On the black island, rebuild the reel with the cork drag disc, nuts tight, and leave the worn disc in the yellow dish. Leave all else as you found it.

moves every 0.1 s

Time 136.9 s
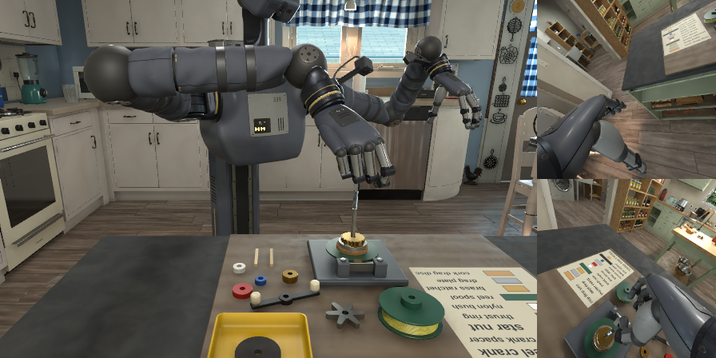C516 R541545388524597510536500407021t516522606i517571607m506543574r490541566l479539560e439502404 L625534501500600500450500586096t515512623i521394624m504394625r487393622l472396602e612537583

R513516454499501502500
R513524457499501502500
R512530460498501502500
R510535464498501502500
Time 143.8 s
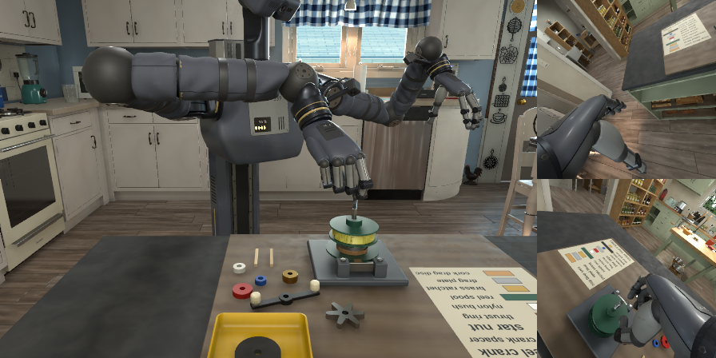C516 R533553398516598506537500407020t517522606i517571608m506543574r490541564l478539558e437503404 L625534501500600500450500586096t515512623i521394624m504394625r487393622l472396602e612537583

R458510494500501500500e459504507
R452515493r500499501l501500501e452510510
R451518493r500499501e449513514
R451520493
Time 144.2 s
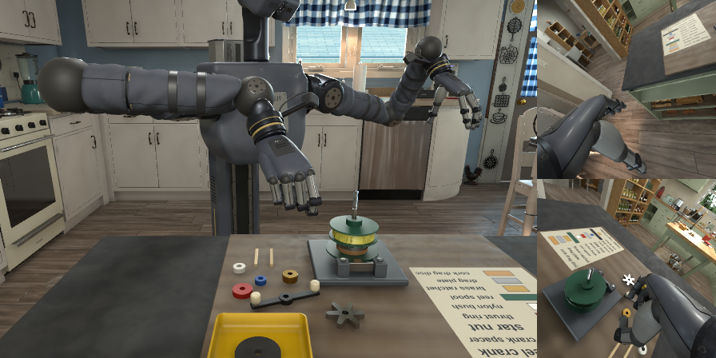C516 R512560395517598506536499407020t517522606i517571608m506543574r490540566l479539559e417506409 L625534501500600500450500586096t515512623i521394624m504394625r487393622l472396602e612537583

R452522494501501500500
R454524494
R457528494500501501500
R463530495
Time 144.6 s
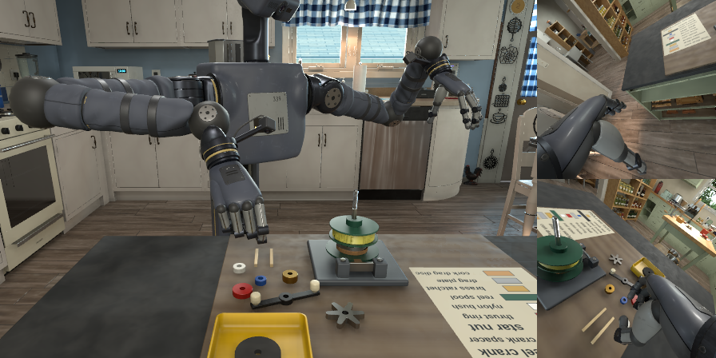C516 R492571393516599506534500406020t517522606i517571608m506543574r490540566l479539559e397513419 L625534501500600500450500586096t515512623i521394624m504394625r487393622l472396602e612537583

R476525497500501500500
R489518498
R496511499
R498505500
